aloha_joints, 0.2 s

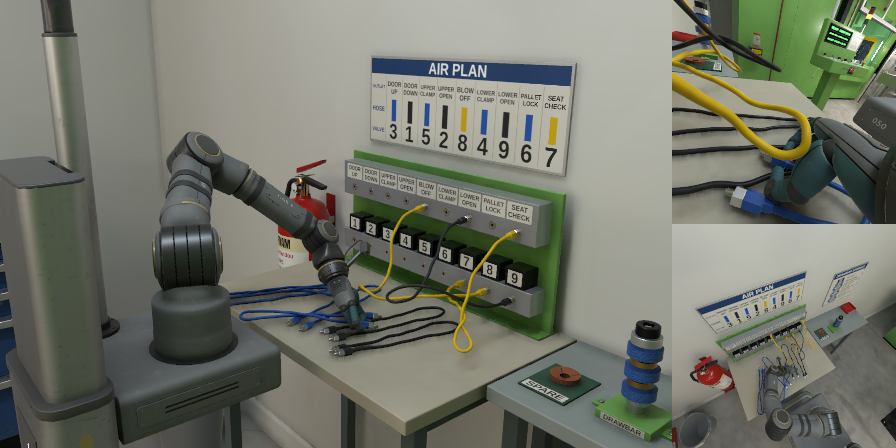R joints -67 59 -56 110 7 55 156, 419 -24 853, 36 -35 -87, -69 -72 1, 13, tips 14 21 90, 14 57 92, 5 37 62. Torso joints 553. Base. Camera -359 -955 1426, 58 76 -28, 80 -60 0
[-1.167, 1.031, -0.979, 1.926, 0.122, 0.954, 2.728, 0.16, 0.014, 0.021, 0.090, 0.014, 0.057, 0.092, 0.005, 0.037, 0.062, 0.553, 0.000, 0.000, 0.000]

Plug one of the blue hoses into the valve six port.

[-1.167, 1.031, -0.978, 1.930, 0.123, 0.948, 2.727, 0.16, 0.013, 0.022, 0.090, 0.014, 0.057, 0.092, 0.005, 0.037, 0.062, 0.553, 0.000, 0.000, 0.000]
